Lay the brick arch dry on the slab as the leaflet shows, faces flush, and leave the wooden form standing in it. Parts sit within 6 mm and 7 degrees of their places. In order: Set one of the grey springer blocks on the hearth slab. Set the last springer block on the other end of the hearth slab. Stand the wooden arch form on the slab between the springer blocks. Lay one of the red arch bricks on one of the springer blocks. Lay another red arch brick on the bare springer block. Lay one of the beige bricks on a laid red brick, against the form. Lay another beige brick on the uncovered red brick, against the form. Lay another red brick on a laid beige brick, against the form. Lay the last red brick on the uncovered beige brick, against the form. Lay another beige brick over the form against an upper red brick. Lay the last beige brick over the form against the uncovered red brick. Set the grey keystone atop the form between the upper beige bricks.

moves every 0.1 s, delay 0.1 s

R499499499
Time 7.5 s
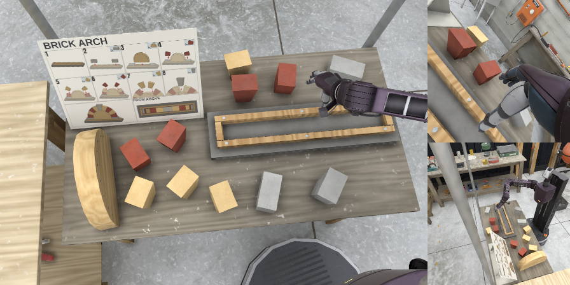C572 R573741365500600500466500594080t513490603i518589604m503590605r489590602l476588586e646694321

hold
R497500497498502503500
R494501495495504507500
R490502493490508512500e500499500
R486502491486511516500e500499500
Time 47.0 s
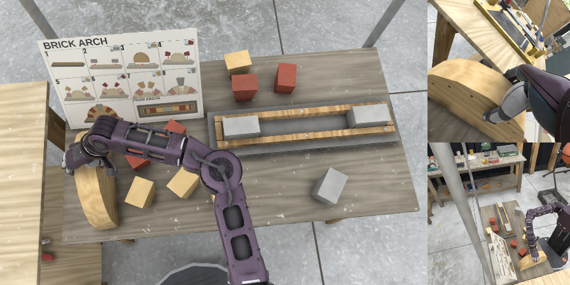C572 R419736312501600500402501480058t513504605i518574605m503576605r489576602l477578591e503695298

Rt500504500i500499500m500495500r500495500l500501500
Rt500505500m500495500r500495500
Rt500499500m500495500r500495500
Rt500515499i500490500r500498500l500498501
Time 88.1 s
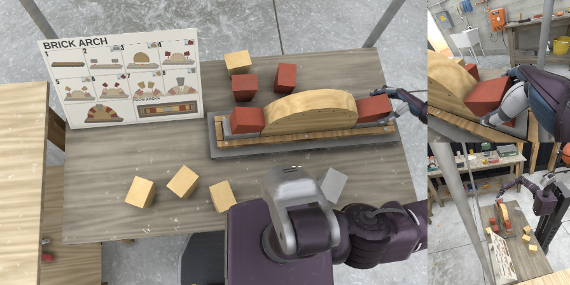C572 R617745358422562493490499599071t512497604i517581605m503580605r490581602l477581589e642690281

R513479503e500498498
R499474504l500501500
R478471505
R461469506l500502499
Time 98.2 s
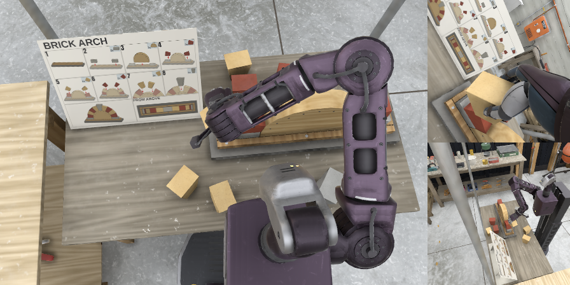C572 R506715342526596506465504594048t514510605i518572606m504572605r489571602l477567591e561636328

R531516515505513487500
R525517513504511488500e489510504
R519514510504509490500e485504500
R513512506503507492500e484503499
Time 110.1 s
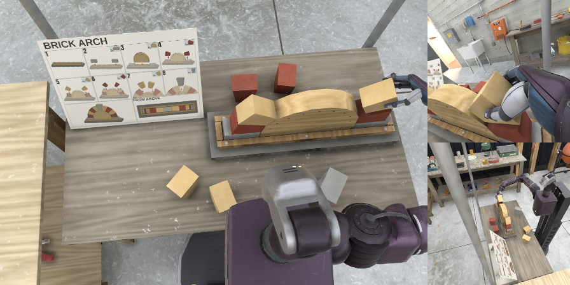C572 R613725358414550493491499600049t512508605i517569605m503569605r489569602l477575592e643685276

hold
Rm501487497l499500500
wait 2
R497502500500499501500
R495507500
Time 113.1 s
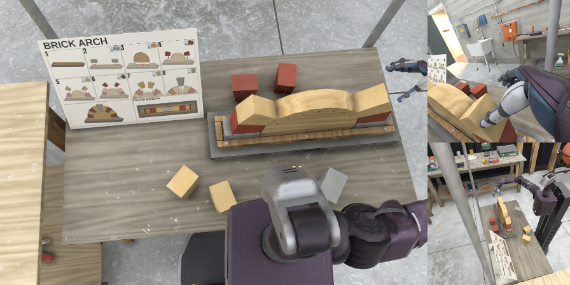C572 R618719365421560486475490596076t513495605i517584606m503584606r489584602l477582589e641689285

R477478525510486488500
R472485524510485489500
R467491523510485489500
R464497522511485489500
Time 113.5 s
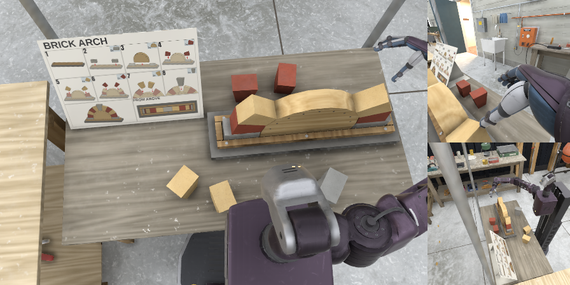C572 R609711375435573480454483587076t513495605i517584606m503584606r490584602l477582589e636688298

R462502520511486489500
R462506518510486489500
R462509517510485489500
R461513515510485489500
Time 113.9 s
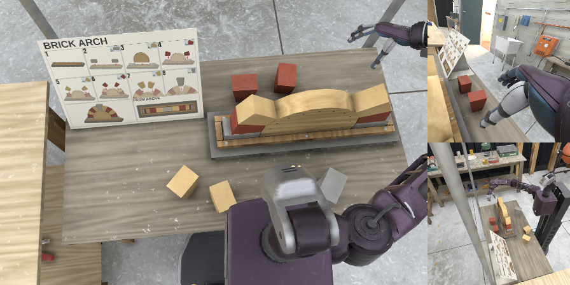C572 R595713383451585480435480573076t513495605i517584606m503584606r490584602l477582589e629688310

R461516513510485489500e481497522
R461518510509485489500e482494519
R462521508509485489500
R463525505509484489500
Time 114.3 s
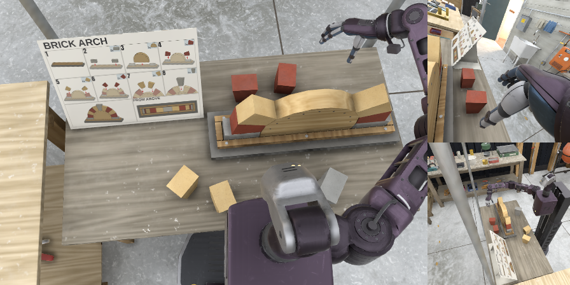C572 R581720389469593483418483555076t513495605i517584606m503584606r490584602l477582589e621688319

R465528502510484489500
R466530500509484490500
R467531498509484490500
R468533498509484491500
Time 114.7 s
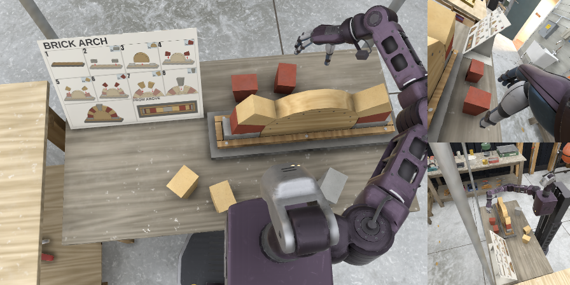C572 R567732391486598490406490533076t513495605i517584606m503584606r490584602l477582589e614691325

R471534498509485491500
R477531498507487493500
R484527498505491495500
R491519498503495497500
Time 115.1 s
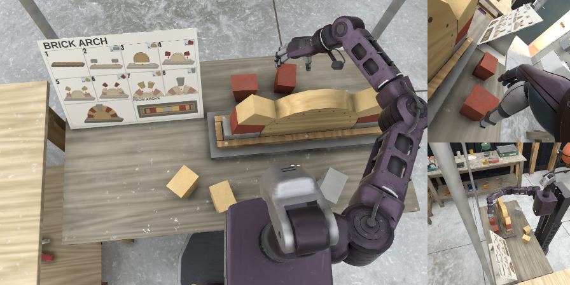C572 R558745391498600499401499514076t513495605i517584606m503584606r490584602l477582589e606696329

R496510498
R499502499
Re501496501
hold
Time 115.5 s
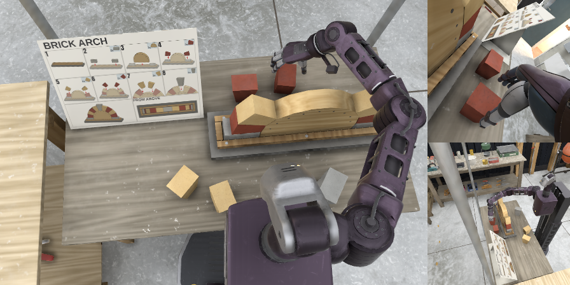C572 R556749390500600500401500511076t513495605i517584606m503584606r490584602l477582589e604698329

hold
hold
R500507499500501500500
R500515499
R500522499
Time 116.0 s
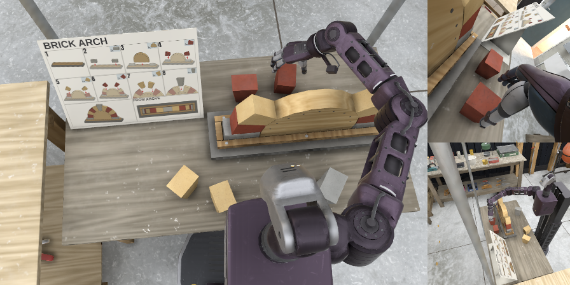C572 R557750390500600500401500511076t513495605i517584606m503584606r490584602l477582589e605697330

R499522499t500504500i500496500m500496500r500496500l500498501
R499522499
R499519499500500500500
R499516499t500503500
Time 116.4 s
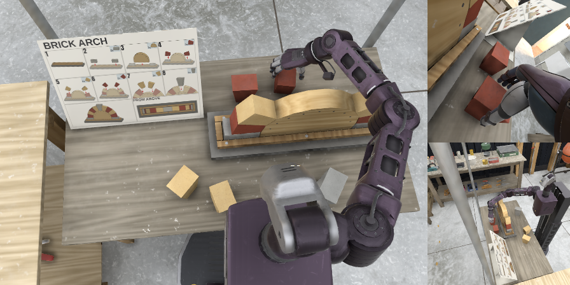C572 R557758390500600500401500512072t513497605i517581606m503582606r490582602l477581589e602702329

R499511499t501517501i500492501m500496500
R499507499t500505500i500498500m500499499
Rt501516499i500492500m500495499
Rt499491499i500504499m500502500
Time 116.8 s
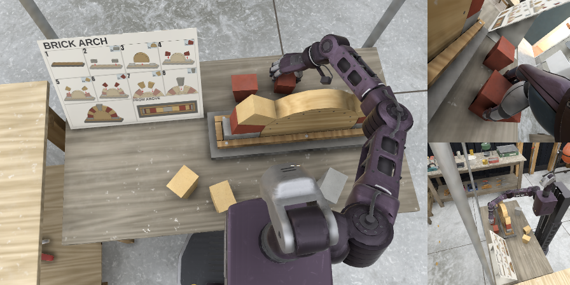C572 R557764390500600500401500512056t513508606i517575606m503577606r490580602l477580590e601705329

Rt499493499i500499499m500495500r500496500l500496502
R499499499i500503499m500495500l500499500
Rm500495500r500496500
Rt500499500m500495500r500496500l500502499
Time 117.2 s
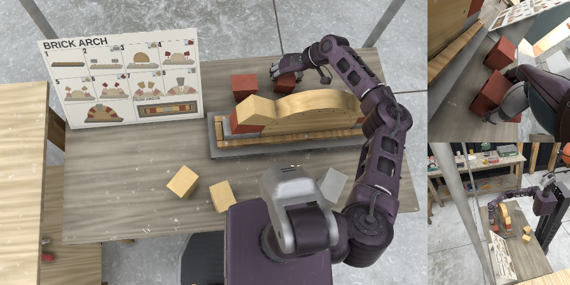C572 R557764390500600500401500512060t512501605i517575605m503574605r490577602l477578590e600705329

Rt501508501i500495501m500498500r500492500l500495502
Rt502526498i500485500m500493499l500493502
Rt503541492i500477498m500489498l500493502
Rt503541488i500478497m501488498r500494499
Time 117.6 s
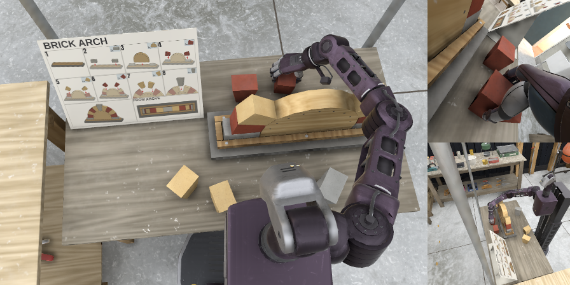C572 R557764390500600500401500512056t513505605i517574605m503572605r490572602l477577591e600705329

Rt503542486i499475495m501484497r500493499l500498501
Ri499474495m501483497l500498501
Rt503542485r501493499
Rt502542485m500484497l500498500
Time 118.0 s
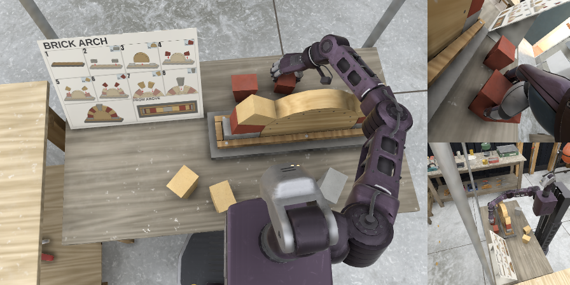C572 R557764390500600500401500512048t514509605i517571606m503570605r489570602l477574592e600705329

Ri500475495l501499500
hold
R499496499
R499491499
R500483500
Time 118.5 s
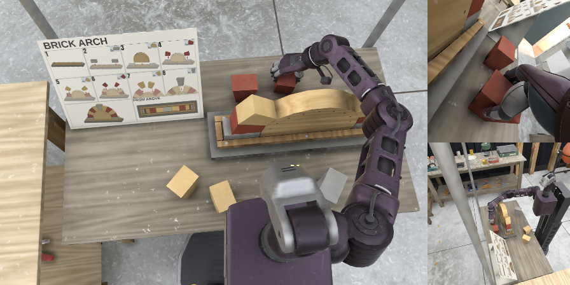C572 R557764390500600500401500512048t514509605i517570606m503570605r490570602l477573592e601705329

R501473502
R502467504501501500500
R503468506501503499500t500542485l500499500
R504471508503506498500e508481501
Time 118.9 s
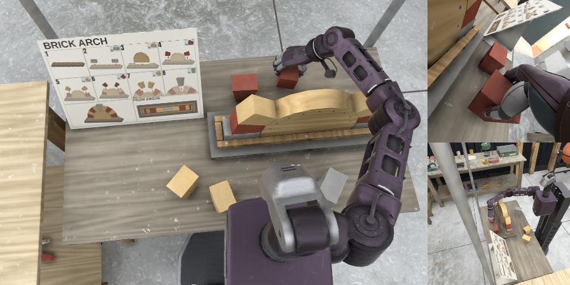C572 R558754392500600500401500513048t514509605i517570606m503570605r490570602l477573592e603701329

R505472508505510496500
R506470509507513494500
R507467511508516494500
R508464512509517494500
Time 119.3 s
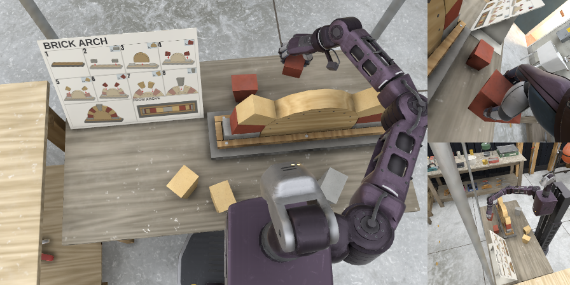C572 R560745395506600506403504525048t514509605i517570606m503570605r490570602l477573592e607694329

R508463513509517493500
R509463512508517493500
R510463511508517493500
R511466509508516494500
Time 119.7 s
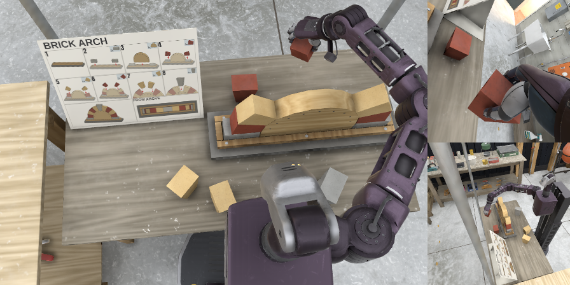C572 R565730401519597515414509550048t514509605i517570606m503570605r490570602l477573592e611685328

R511469507507514495500
R509475505505512496500e502482498
R508480503504509496500
R505486501503506497500t499542486l499499500
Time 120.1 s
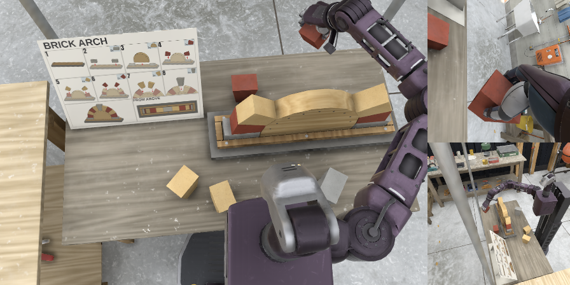C572 R570720405528594518426509566048t514509605i517570606m503570605r490570602l477573592e612678327

hold
hold
hold
hold
B497506500
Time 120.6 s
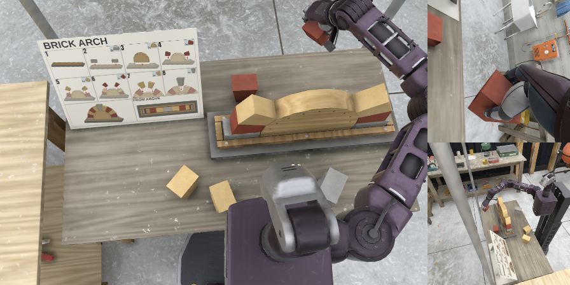C572 R571717405531593519428510569048t513509605i517570606m503570605r490570602l476572592e613676327

B493515500
B487526500
B483536500
R496496497 B479545499
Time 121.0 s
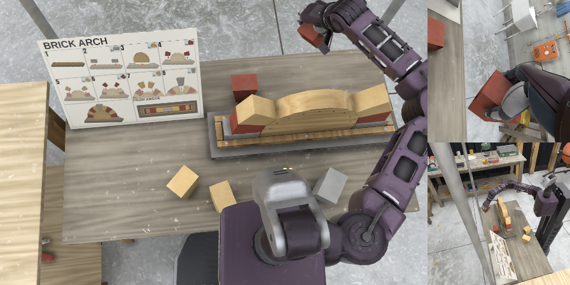C572 R566718403530593519428509569048t513509605i517570606m503570605r490570602l476572592e607676324

B476551499
B473556500
B472559500
B471560499
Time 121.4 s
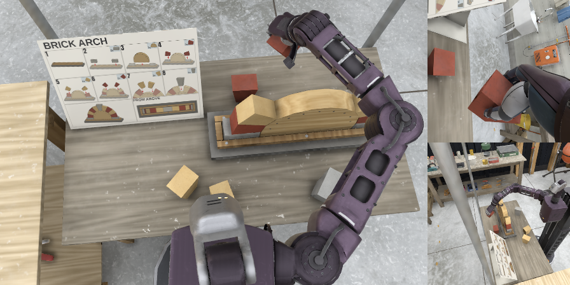C572 R547717394531593519428510569048t513509605i517570606m503570605r490570602l476572592e585676315

B472557499
B475553500
B477548500
B481540500
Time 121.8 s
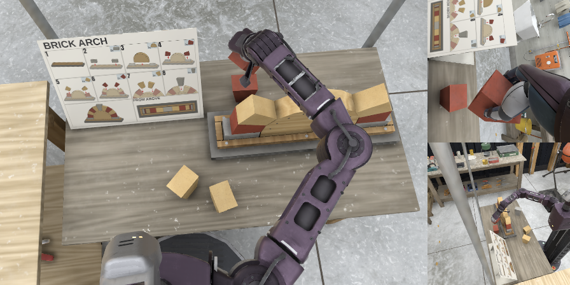C572 R519717381531593519428510569048t513509605i517570606m503570605r490570602l476572592e560676303

Rm502484496r500493500l501500500 B485532500
B490522499
B495510499
hold
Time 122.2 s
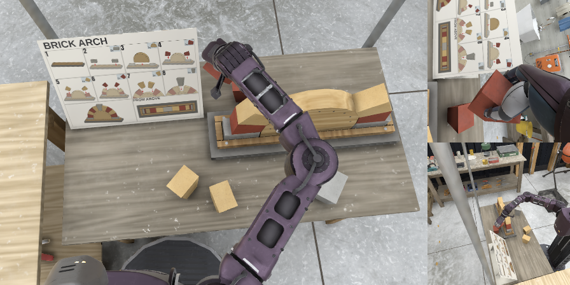C572 R504717375531593519428510569048t513509605i517570606m504570605r489570602l477573592e546676297

hold
hold
hold
hold
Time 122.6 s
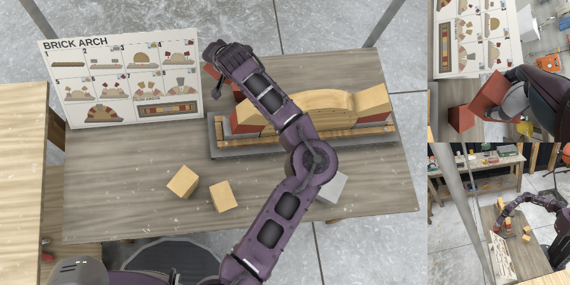C572 R505718375530593519428510569048t513509605i518570606m504570605r490570603l477573592e545676296

hold
hold
R502493499501502499500
R505487499503505498500
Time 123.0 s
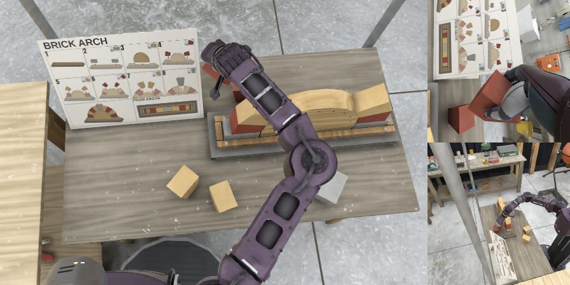C572 R504717375531593519428510569048t513509605i518570606m504570605r490570603l477573592e545676296

R510482499504508496500
R515480497504510495500
R520477494505513495500
R525478490506515494500
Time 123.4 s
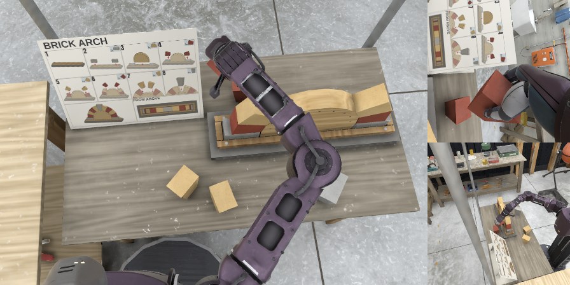C572 R508713375535592519434509575048t513509605i518570606m504570605r490570603l477573592e547673295

R528480485507516493500
R530484481506516493500
R529490476506516493500e518491481
R528497472506516492500e517488480
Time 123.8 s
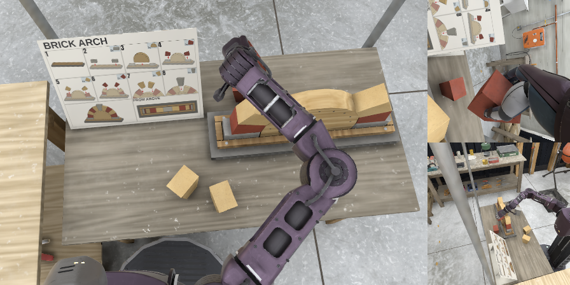C572 R519706371546587518452507587048t513509605i518570606m504570605r490570603l477573592e553670290

R525504469505516492500e515488481
R521510469505516493500e512491484
R517513472504514494500e508492488
R513514477503512495500e505494492
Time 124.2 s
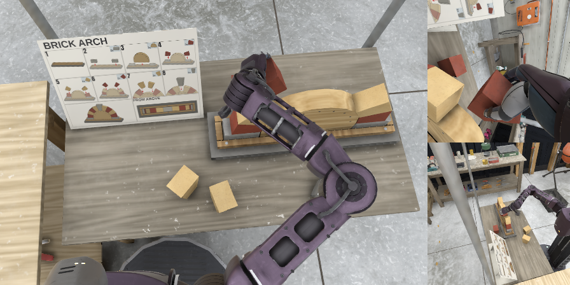C572 R532707358559580513475503597048t513509605i518570606m504570605r490570603l477573592e559666282

R508514484502509495500e500494498
R504513490501507496500e497495502
R500507495e497498503
Re499499501
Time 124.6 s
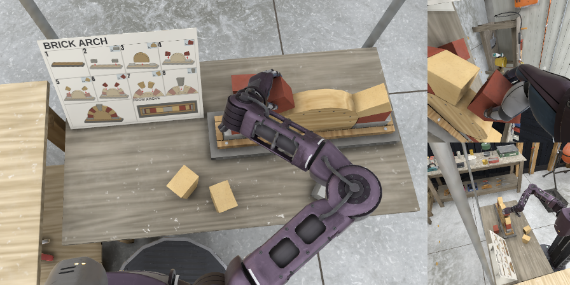C572 R536712352565576508488500599048t513509605i518570606m504570605r490570603l477573592e559664281

hold
R499498498
hold
R498500499500500499500
R498505499e498499502
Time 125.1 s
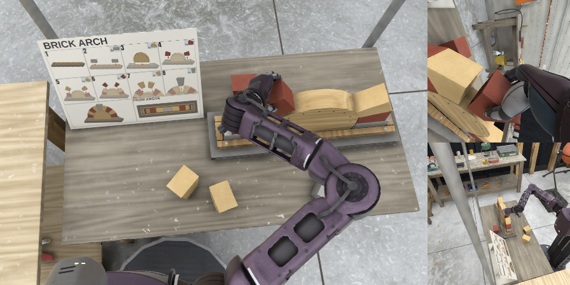C572 R537714351566575506490501599048t513509605i518570606m504570605r490570603l477573592e559663281

R498509499500500498500e497498503
R498510499e496498504
R497509498t501543486i500476495m499484496r501493499e497498503
R497508498
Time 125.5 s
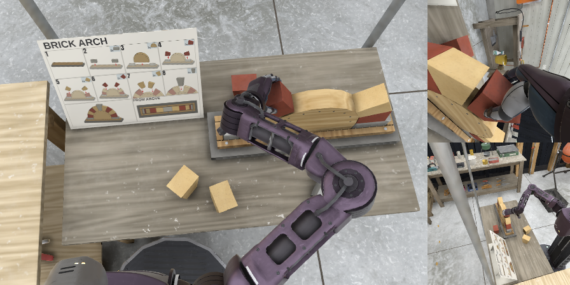C572 R537717351567574506490501599048t513509605i518570606m504570605r490570603l477573592e558663282

R498504499
hold
R499499499
hold
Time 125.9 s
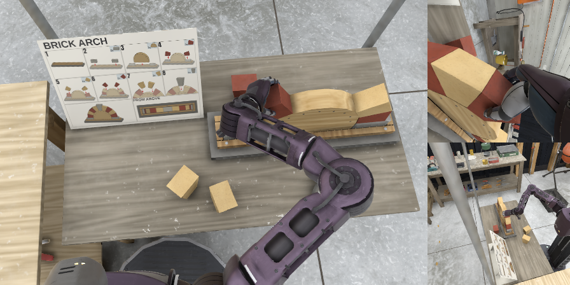C572 R536720351567574506490501599048t513509605i518570605m503570605r490570602l477573592e557663283

hold
R499500499t499523496i500488499m500492499r500497500
Rt501500500i500499500m500499500r500499500
Rt500498500i500502500m500502500r500502500l500502500
Rt500497500i500504500m500504500r500504500l500504500
Rt500489499i500511500m500511500r500510500l500507498
Rt500489499i500513500m500512500r500511500l500506498
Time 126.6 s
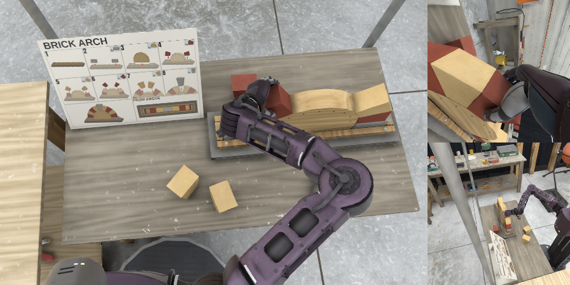C572 R536720351567574506490501599054t513505605i518572605m503572605r490572603l477575592e557664283

Rt500494500i499506500m500505500r500505499l500505498
Rt500501500i499498499m500499499l499507497
R496496498t500499501i499500500m500502500r500503500
R490489498t500498500m500503500l500502499
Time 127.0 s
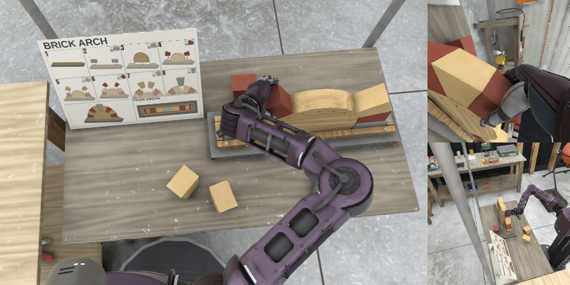C572 R536720351567574506490501599071t513497604i518581606m503581605r490580602l477582589e557664283

R483482499t500498500i500503500e491485505
R478477501e485477508
R478477508499498501500e484478508
R481481519497495504500e486486508
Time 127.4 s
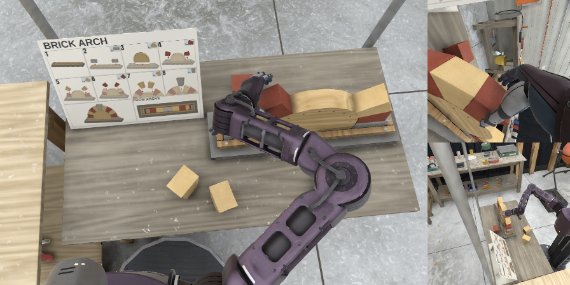C572 R532716351567574506490501599075t513495605i517583606m503583605r490584602l477584588e554658285

R482489531495493507500e485496512
R478498540494491509500e480502518
R474509543494492509500
R472519541495494509500
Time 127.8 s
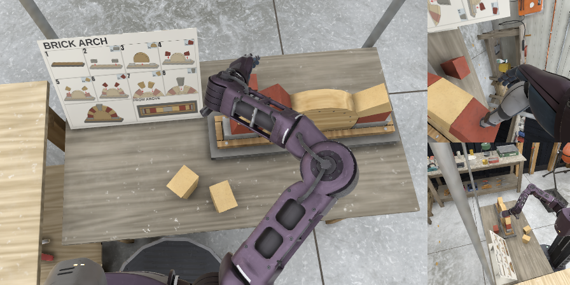C572 R523710362560580507481506598075t513495605i518583605m503583605r490584602l477584588e547655290

R474530535498498507500
R479539528500502506500
R484547522502506504500
R488551517504509503500e475531517
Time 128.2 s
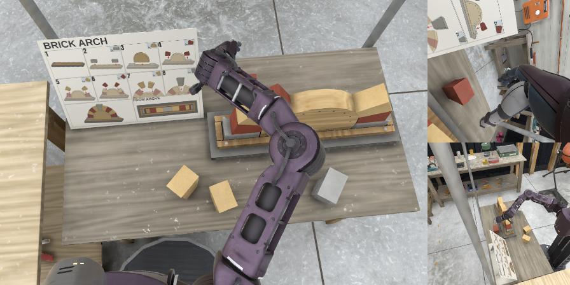C572 R513721377551586504477509597075t513495605i518583605m503583605r490584602l477584588e536663301

R494551513506511501500
R501548509506510500500
R506541506505508500500
R509532503
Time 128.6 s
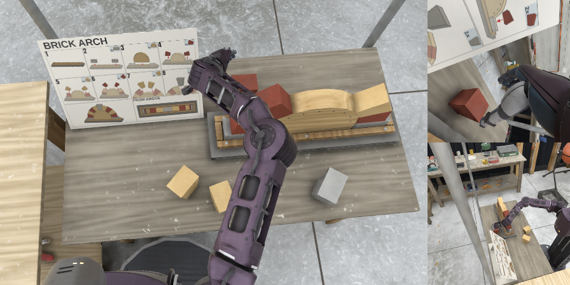C572 R511741383550587502490503599075t513495605i518583605m503583605r490584602l477584588e527676306

R507520501
R504509499
hold
hold
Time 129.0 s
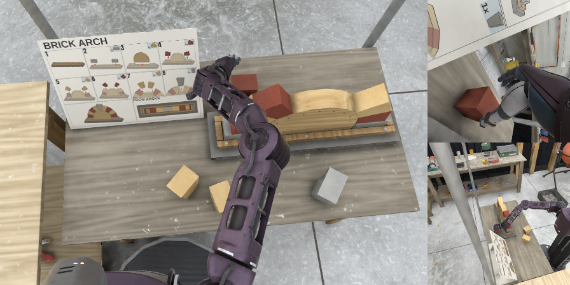C572 R514750384549587503494500600075t513495605i518583605m503583605r490584602l477584588e525683307

hold
R503505499501500499500
R508512500
R511518500
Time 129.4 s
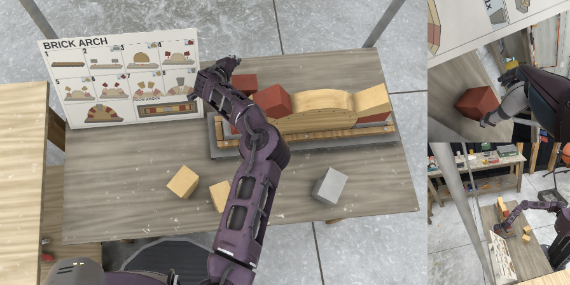C572 R515751384550586503494500600075t513495605i518583605m503583605r490584602l477584588e526683307

R511519500t500504500i500496500m500496500r500496500l500496502
R511519500t500511502i500495501m500497500r500495500e498511500
R509516500t500504500i500497500m500496500r499497500
R507513499t500514501i500493501m500496500r499498500
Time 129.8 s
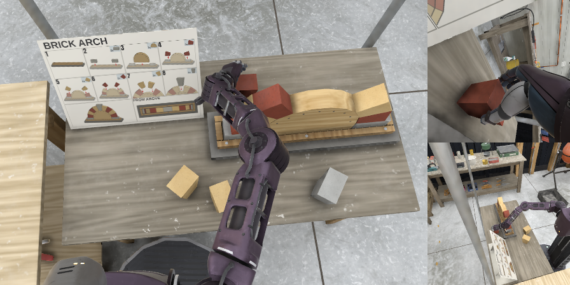C572 R519759385550586503494500600066t513501606i517579606m503581605r490580602l477581589e526688306

R505509499t500497499i500500499m500499500
R503505499t500511500i500494500m500496500
Rt500493499i500503499m500501500
hold
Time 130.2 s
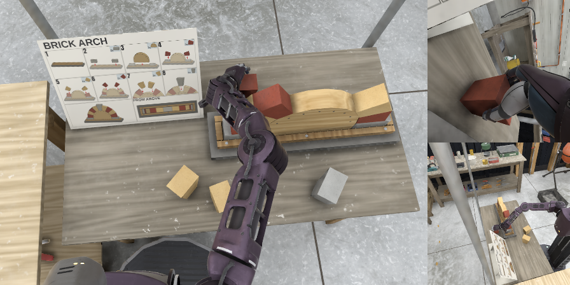C572 R521763385550586503494500600056t513507606i517575606m503577605r489579602l477580590e525691306

Rt500493499i500497500m500495500r500496500l500496502
Rt500496499i500495500m500495500
Rm500495500r500496500l500496502
Ri500496500m500495500r500496500l500494501
